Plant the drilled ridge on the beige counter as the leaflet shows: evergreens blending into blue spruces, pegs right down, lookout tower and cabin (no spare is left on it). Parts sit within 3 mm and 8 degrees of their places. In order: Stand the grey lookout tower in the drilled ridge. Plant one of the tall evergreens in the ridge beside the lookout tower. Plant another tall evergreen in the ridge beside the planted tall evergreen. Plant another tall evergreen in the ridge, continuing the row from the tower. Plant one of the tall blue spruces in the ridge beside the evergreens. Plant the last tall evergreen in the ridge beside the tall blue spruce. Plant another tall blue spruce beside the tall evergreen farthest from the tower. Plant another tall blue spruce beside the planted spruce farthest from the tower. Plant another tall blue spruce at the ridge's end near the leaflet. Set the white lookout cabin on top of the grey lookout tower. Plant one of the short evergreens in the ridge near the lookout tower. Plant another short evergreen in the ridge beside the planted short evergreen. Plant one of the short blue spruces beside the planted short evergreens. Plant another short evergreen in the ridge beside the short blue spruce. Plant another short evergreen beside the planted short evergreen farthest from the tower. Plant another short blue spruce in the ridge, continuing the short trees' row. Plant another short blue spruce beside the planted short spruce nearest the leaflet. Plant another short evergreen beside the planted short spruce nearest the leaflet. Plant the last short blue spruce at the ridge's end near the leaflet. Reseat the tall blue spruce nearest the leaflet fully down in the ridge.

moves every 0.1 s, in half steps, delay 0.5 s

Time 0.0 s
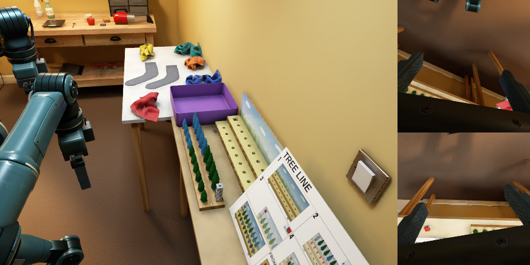C537 R433618366500600501455499589110e436577291 L394601407500600499454500589110e342570456

hold
R500494500 L500494500
R500482500e500482500 L500482500e500482500
R500466500e500464500 L500466500e500464500
R500454500e500456500 L500454500e500456500
R500448500e498456501 L500448500e501456497
R500452500e498458501 L500452500e501458497
R500460500e500460500 L500460500e500460500
R500462500e500460500 L500462500e500460500
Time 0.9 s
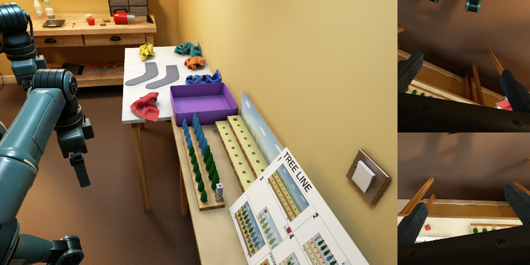C537 R433614366500600501455499589110e436573291 L394596407500600499454500589110e342566456

R500466500e502462499 L500466500e499460503
R500478500e504468498 L500478500e498468505
R500494500
hold
